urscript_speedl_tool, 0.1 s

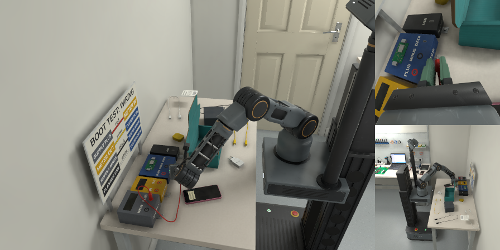R -68 804 859, -20 55 81, 98 12 17, 13. Base. Camera 1682, -2 56 83, 100 4 0

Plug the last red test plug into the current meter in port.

speedl(in_tool([0.035, -0.037, -0.067, -0.22, -0.54, 0.95]), a=5)
rq_move(255)
set_base([0.000, 0.000, 0.00])
